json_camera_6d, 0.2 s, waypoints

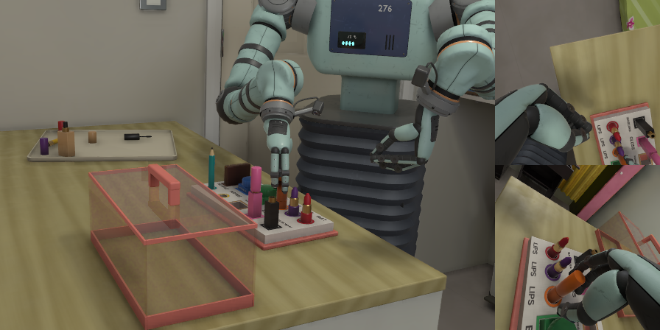R 61 31 1096, -1 96 26, -13 26 -96, 29, tips 12 19 105, 23 68 106, 5 52 103. L 208 -11 947, -80 32 50, -39 -92 -4, 0, tips 10 -34 103, 18 -38 104, 3 -42 105. Base. Camera 1195, 4 -96 -27
{"right": {"position": [0.061, 0.031, 1.096], "rotation": [0.991, 0.043, -0.127, -0.134, 0.259, -0.956], "gripper": 0.029, "thumb": [0.012, 0.019, 0.105], "index": [0.023, 0.068, 0.106], "middle": [0.005, 0.052, 0.103]}, "left": {"position": [0.208, -0.011, 0.947], "rotation": [-0.447, 0.231, -0.864, -0.391, -0.919, -0.044], "gripper": 0.000, "thumb": [0.010, -0.034, 0.103], "index": [0.018, -0.038, 0.104], "middle": [0.003, -0.042, 0.105]}, "base": [0.000, 0.000, 0.000]}

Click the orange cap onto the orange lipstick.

{"right": {"position": [0.062, 0.034, 1.094], "rotation": [0.991, 0.044, -0.126, -0.134, 0.262, -0.956], "gripper": 0.045, "thumb": [0.012, 0.012, 0.105], "index": [0.020, 0.067, 0.105], "middle": [0.006, 0.073, 0.106]}, "left": {"position": [0.208, -0.010, 0.946], "rotation": [-0.447, 0.233, -0.864, -0.392, -0.919, -0.046], "gripper": 0.000, "thumb": [0.011, -0.036, 0.103], "index": [0.019, -0.041, 0.104], "middle": [0.003, -0.041, 0.104]}, "base": [0.000, 0.000, 0.000]}
